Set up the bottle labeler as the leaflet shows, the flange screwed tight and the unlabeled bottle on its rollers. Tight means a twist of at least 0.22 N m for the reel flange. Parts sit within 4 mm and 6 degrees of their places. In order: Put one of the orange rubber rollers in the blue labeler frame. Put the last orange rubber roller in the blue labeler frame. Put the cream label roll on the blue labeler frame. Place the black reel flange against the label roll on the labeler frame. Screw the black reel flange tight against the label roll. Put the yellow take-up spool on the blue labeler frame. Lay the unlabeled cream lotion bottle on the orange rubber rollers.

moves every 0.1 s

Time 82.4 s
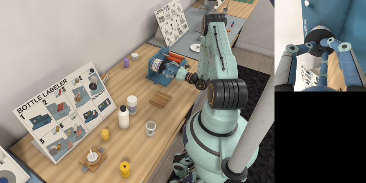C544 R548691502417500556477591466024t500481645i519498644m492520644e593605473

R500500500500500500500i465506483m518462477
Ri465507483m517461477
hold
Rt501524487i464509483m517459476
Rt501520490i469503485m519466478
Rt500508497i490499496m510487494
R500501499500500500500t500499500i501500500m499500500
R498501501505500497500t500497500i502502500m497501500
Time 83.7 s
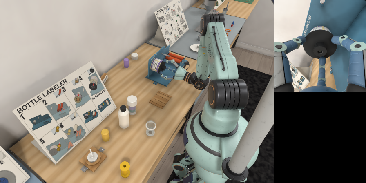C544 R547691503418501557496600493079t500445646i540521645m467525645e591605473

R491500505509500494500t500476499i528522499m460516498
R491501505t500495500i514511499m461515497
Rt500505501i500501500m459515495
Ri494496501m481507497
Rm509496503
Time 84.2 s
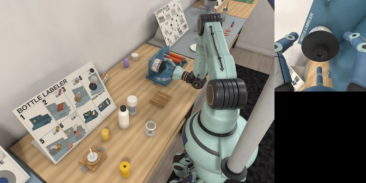C544 R544692505417501556500600499127t500435646i557534646m427539642e589605473

Rm517494505
R502500499m514494504
R502500499m508497502
hold
R502500500
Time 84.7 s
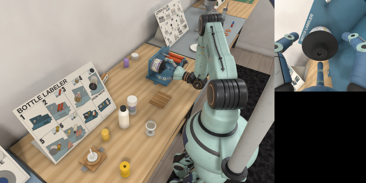C544 R545692505417500556499600499113t500436646i556533646m444532647e590605473

hold
hold
R499500501t500502501i496497501m502498500
R498500501t500510501i490493501m509495500
Rt500511500i489493500m509494499
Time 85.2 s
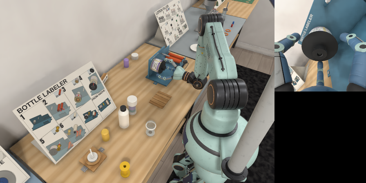C544 R545692505417500556499600499100t500442647i550529647m449529647e589605473

Ri490494500m510495500
Rt500505500i496498500m509495500
Rt500504500i495498500m501500500
Rt500506500i500501500
Rt500499500i492495499m508495499
Rt500506500i484490498m518489498
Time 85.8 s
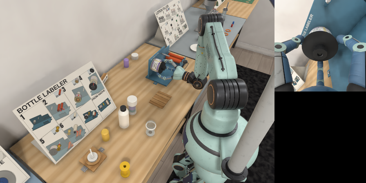C544 R545692505417500556499600499088t500448647i544526647m453527646e589605473

Rt500512499i477486495m525486496
Rt500513499
hold
hold
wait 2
R498498501
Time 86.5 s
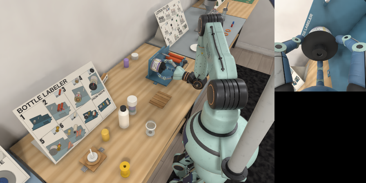C544 R545692505417500556499600498085t500449647i543524646m455525646e589605473

hold
hold
R498499501499500500500
R498499501498500501500
R498499501497500502500
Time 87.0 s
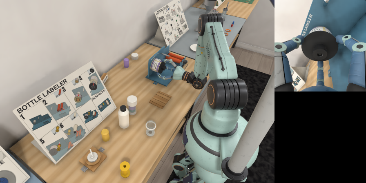C544 R545692505417501556498600496085t500449647i543524646m456526646e589605473

R498499501497500503500
R498499501496500503500
R498499501496500502500i477489496m521485496
R498499501497500502500
R498499501497500503500i476491496m521484496
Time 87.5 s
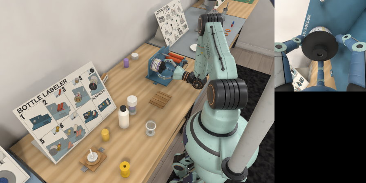C544 R544692505417501557494599490085t500449647i544523646m457527646e589605473

R498499501496500503500
R498499501496500503500
hold
R499499501498500502500i476492496m520483496
hold
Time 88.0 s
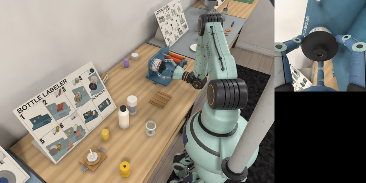C544 R544692505418500557491599486084t500450647i543523646m456527646e589605473

R499499500498500501500
R499499500498500501500
R499499501498500502500
hold
R499499500498500501500
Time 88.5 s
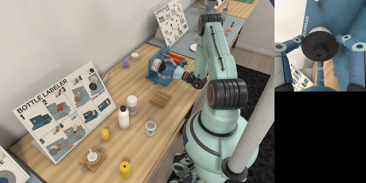C544 R544692505418501557490598484084t500450647i543524646m456526646e589605473

R499499500498500501500
R499499500498500502500
hold
hold
R499499500497500502500
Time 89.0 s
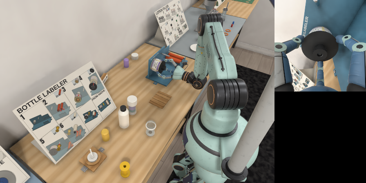C544 R544692505418501557488598482084t500450647i543524646m456526646e589605473

R499499500496500503500
R499499500496500503500i476492496m520483496
R499499501496500503500
hold
R500499500498500502500
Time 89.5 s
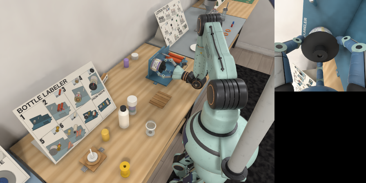C544 R544692505418500557484596477080t500451647i540525647m457523647e588605473

Ri479489496m519487496
R502499499498500501500
Ri481489495m518488496
R502499499497500501500m518488496
R502499499497500502500
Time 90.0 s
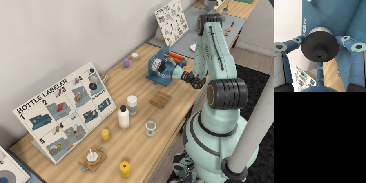C544 R544692505418500557482595474080t500451647i541524647m458524647e588605473

R502499499496500502500
R502499499495500502500
R502499499496500502500
R502499499497500502500
R503499499497500502500t500508499i480493496m515486497
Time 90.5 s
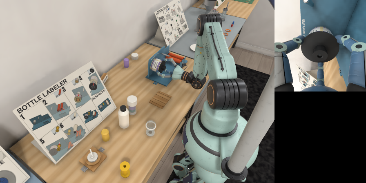C544 R543692505418500557479593470080t500451647i542522646m459525647e588605473

hold
R502499498498500501500
R502499498497500501500
R503499499497500502500
Rt500509499i479494496m513485497
R503499499497500502500
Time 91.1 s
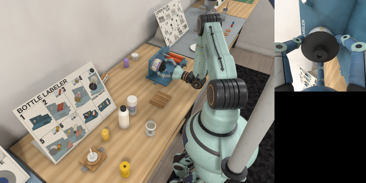C544 R543692505417500556478592468080t500451647i542522646m459525647e588605473

hold
R501500500500500500500i479496496m513483496
hold
R501499499
hold
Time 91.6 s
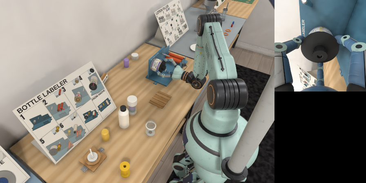C544 R543692506417500556479592468080t500451647i541522646m458524647e588605473

hold
Rt500507499i484494497m513489497
R501498498500500500500t500503500i493498500m505494500
R502498497504500497500t500499500i501500500m499500500
R504499497510500493500t500497500i502501500m497501500
R504499496513500491500t500495500i503501500m496502500
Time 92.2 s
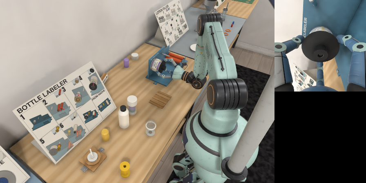C544 R544691505417500556485596478087t500449647i545526647m455525647e588605473

R504500496512500491500t500490500i508504500m492505500
R503500498508500494500t500493500i507503500m493505500
Rt500497500i505503500m496503500
Ri501501500
Rt500503500
Rt500506500i494497500m505497500
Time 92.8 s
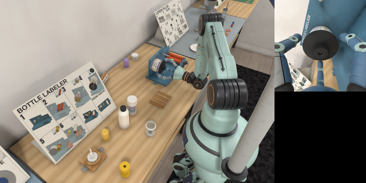C544 R545691504417501557492599487100t500443647i551529647m449529647e589604473

Ri496498500m503498500
Rt500510500i490495500m509494500
Ri490495500m510494500
Rt500495500i499499500m506497500
Rt500506499i487492498m512493498
Rt500518497i473484494m526486494
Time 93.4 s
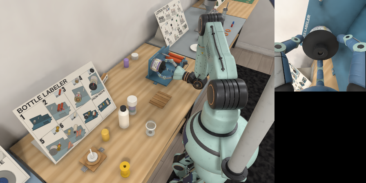C544 R545692504417501556492599487087t500448647i545526647m456525647e589604473

Rt500528494i463479488m536480488
Rt500526495i464479489m535481489
hold
hold
R501499500499500501500m535481489
hold
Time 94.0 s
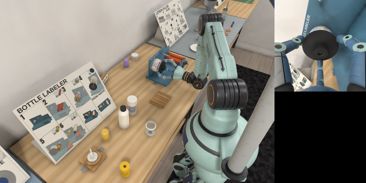C544 R545692504417501556491599486084t500450646i544525646m457525646e589604473

R501499500498500501500
R501500500498500502500
R501500500498500502500
R500499500498500502500
R501499500497500502500
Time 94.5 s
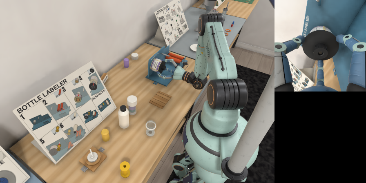C544 R545691504417500556489598483084t500451646i545525646m457526646e589605473

R501500500497500502500t500524495i463481489m534479489
hold
R501500500498500502500
R501499500497500502500i463483489m533478489
R500499499497500502500
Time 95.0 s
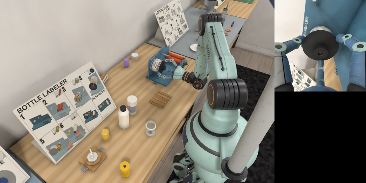C544 R545691504417500556486597479084t500451646i545523646m458527646e590604473

R500500499497500502500
R501500500497500502500t500523496i462485489m532476489
hold
R500499499498500501500i461487489m532474489
R500499499498500502500
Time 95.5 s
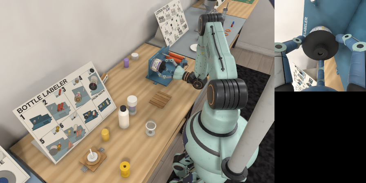C544 R545691504418501557485596477083t500451646i545523646m458527646e589604473

R500500499498500502500
hold
R501499500498500501500i461487489m530474489
R501499500497500502500
hold
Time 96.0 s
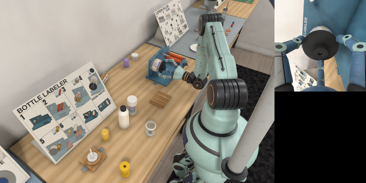C544 R545691504418501557484595475083t500451646i544525646m459527646e589604473

Ri461487489m530473489
hold
R500500500497500502500
hold
R500500500501500500500m530472489
hold
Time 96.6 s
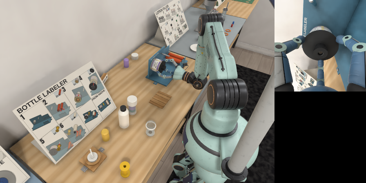C544 R545692504418500557484596476083t500451646i543526646m458526646e589605473

hold
R500499500498500501500
hold
Rt500517497i474489494m524483494
Rt500505500i492497500m507494500
R501500499t500499500i501501500m499500500
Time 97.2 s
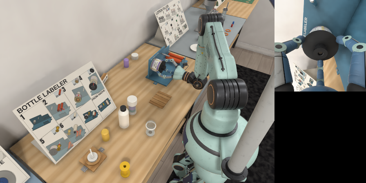C544 R545692504418500557484596476084t500451646i543526647m457526647e589605473

Rt500496500i502502500m497501500
Rt500495500i504502500m496502500
Rt500491500i507504500m492504500
R500500500t500493500i506503500m494503500
Rt500496500i504501500
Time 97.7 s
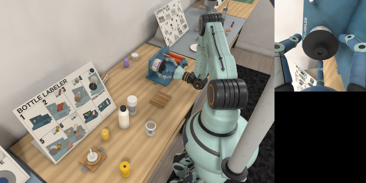C544 R545692504418500557483595475101t500441647i550530647m450529647e590605473

R502500498
R511500492
R519499487499500499500t500501500
R520497485498497494500
R516496485496495488500
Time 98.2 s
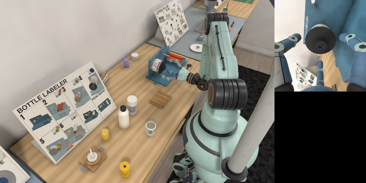C544 R551691499417504555487595473102t500441647i551530647m449530647e597602472

R507495487494493485500
R499493488493492484500
R494492487494492484500
R492491486495492484500
R489489483495491484500
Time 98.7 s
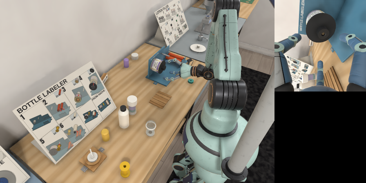C544 R551688491416534542519591464102t500441647i551530647m449530647e596580461

R485488481495490485500
R480486479495488486500
R476486478496487487500
R471485476497486488500
R467485474498485489500
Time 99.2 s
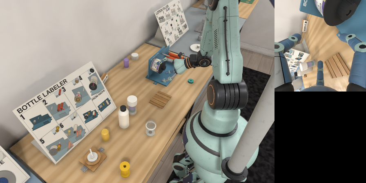C544 R540682479421557520549580465102t500441647i551530647m449530647e583562444

R464484472499484491500t500506500i492495500m508495500
R463484470499483492500t500504500i496498500m504498500
R463484467499483494500t500507500i492495500m508495500
R463483465500483495500t500514499i483490498m517490498
R465484463501483496500t500501500i499500500m501500500
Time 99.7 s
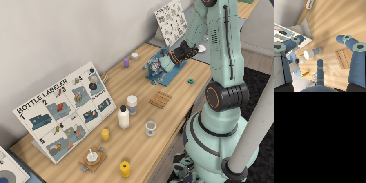C544 R520673461428569497568571483081t500451646i541524647m459524647e571552426

R467485462501483497500t500502500i497498500m503498500
R469485460501483498500t500495500i507504500m493504500
R471486459501484499500t500501500i502501500m498501500
R473487456501484499500
R474488454501484498500t500501500i499499500m501499500
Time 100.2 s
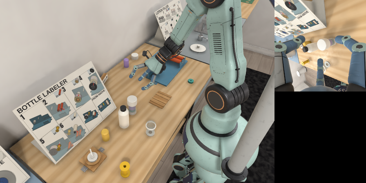C544 R504666439435573478574567507081t500451646i542524647m458524647e566547411

R476489453501484498500t500505500i492496499m508496499
R479490453501484498500t500504500i497498500m503498500
R481491451502484498500t500510499i489494498m511494498
R483493449502484497500t500501500i500500501m500500501
R486496448503484496500t500505499i493496499m507496499
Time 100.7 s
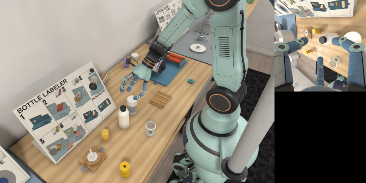C544 R493661412449578464571562532064t500459646i534520646m466520646e565544399

R488498449503485496500t500500501i500500501m500500501
R490501448504485494500i501500500m499500500
R492504447505485493500i500500501m500500501
R495508448506485492500t500504499i495497499m505497499
R497511450506486491500t500501500i499500500m501500500
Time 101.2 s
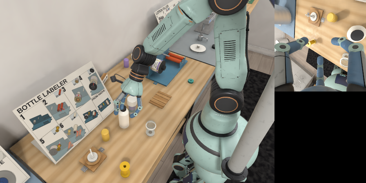C544 R488663383470587460566549557061t500460647i533519646m467519646e563544391

R498515451508487491500t500506499i494497499m506497499
R500516454509488492500t500501500i502501500m498501500
R501516458509489492500
R502517460510490492500
R503518462511490493500m499501501
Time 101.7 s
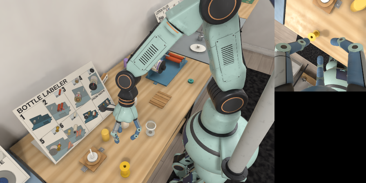C544 R489672359492596473557527578059t500463646i532519646m468519646e552547383

R504518463512491493500
R504518465512492494500
R504516469511493495500i500500501
R504512477509495497500
R502508484507496498500
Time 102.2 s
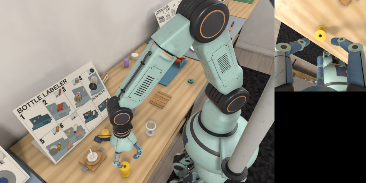C544 R491681343505600494546503589060t500462646i533519647m467519647e542553370

R501504492
hold
hold
hold
R498512502
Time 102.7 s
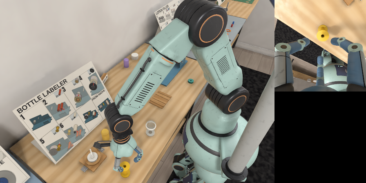C544 R492682341506600497544500590059t500462646i533519647m467519647e541555368

R495525504i498499499m501499499
R495535504t500504499i494496498m506496498
R496538502t500504500i497498500m503498500
R498532501t500507499i491495498m509495498
R499522500t500501501i500501501m500500501
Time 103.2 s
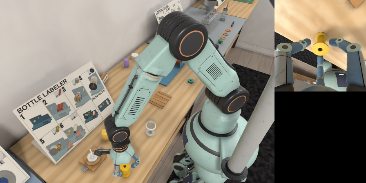C544 R490698342507600497544500590049t500467646i528516646m472516646e530563364

R500511500
hold
hold
Rt500506500i495497500m505497500
Rt500512500i490494500m510494500
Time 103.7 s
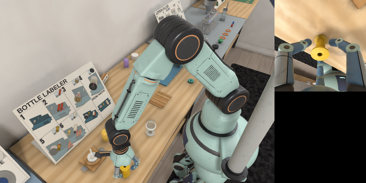C544 R490701342506600497544500590045t500469647i526516647m474515647e528565364

Rt500512500i490493500m510494500
Rt500512500i489493500m511494500
Rt500507500i494496500m506497500
Rt500508497i490495496m510494496
Rt500516491i479488487m521488487
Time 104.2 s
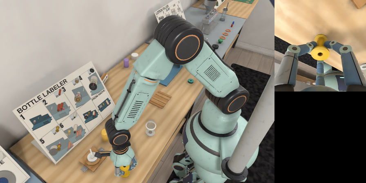C544 R490701342506600497544500590020t500483647i516509647m484509647e528565364

Rt500524485i470483477m530482477
Rt500524485i469482476m530483477
hold
Rt500522487i470482477
hold
hold
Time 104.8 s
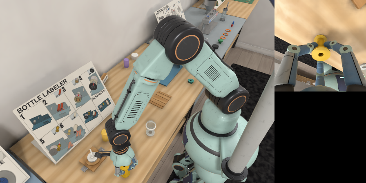C544 R490701342506600497544500590018t500484645i515509646m485508645e528565364

R500487500
R500474502498501501500
R500468508493502503500
R500469515488503504500i470481476m530485478
R498471520487504505500
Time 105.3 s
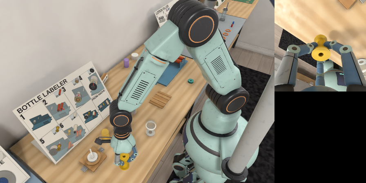C544 R489687346501599484547514587018t500484645i516509646m485508645e537556371

R497475523488504506500
R497477526488505506500
R499479529489505506500
R499479533490505507500
R499480537491506508500
